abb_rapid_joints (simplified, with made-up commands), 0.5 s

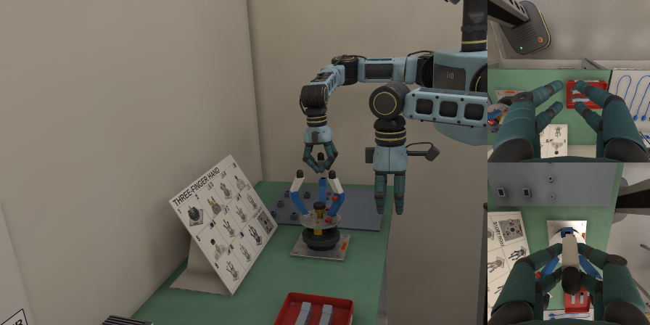R joints 95 26 -99 94 96 -82 -93, 467 -58 243, -3 3 -100, -94 34 4, 14, tips 19 -14 130, 19 17 131, -19 5 127, -19 -7 127. L joints 82 86 -76 121 -88 95 104, 384 361 290, 0 0 -100, 35 94 0, 16, tips 19 16 131, 19 -16 131, -19 -17 131, -19 17 131. Torso joints 844. Base. Camera 645 1218 674, 4 -96 -29, -100 -1 -10
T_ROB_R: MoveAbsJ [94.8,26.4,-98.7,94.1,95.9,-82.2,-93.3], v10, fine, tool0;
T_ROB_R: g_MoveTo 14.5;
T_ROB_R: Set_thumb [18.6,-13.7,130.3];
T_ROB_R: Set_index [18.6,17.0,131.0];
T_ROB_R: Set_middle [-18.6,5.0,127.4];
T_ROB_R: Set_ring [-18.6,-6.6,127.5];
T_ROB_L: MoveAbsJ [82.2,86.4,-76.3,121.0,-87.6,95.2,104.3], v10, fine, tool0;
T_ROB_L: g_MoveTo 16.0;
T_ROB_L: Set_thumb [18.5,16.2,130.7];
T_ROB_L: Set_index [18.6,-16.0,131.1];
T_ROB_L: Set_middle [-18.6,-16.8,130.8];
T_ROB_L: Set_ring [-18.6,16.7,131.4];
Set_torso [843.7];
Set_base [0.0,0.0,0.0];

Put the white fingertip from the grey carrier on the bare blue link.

T_ROB_R: MoveAbsJ [93.9,26.8,-99.3,94.3,94.6,-81.1,-92.9], v10, fine, tool0;
T_ROB_R: g_MoveTo 0.1;
T_ROB_R: Set_thumb [18.6,-0.9,125.3];
T_ROB_R: Set_index [18.6,-3.9,122.0];
T_ROB_R: Set_middle [-18.6,-4.2,123.0];
T_ROB_R: Set_ring [-18.6,2.5,123.2];
T_ROB_L: MoveAbsJ [82.2,86.3,-76.3,121.0,-87.6,95.2,104.4], v10, fine, tool0;
T_ROB_L: Set_thumb [18.5,16.1,130.5];
T_ROB_L: Set_index [18.6,-15.7,130.7];
T_ROB_L: Set_middle [-18.6,-16.2,130.7];
T_ROB_L: Set_ring [-18.6,17.4,131.1];
Set_base [0.0,0.2,0.0];
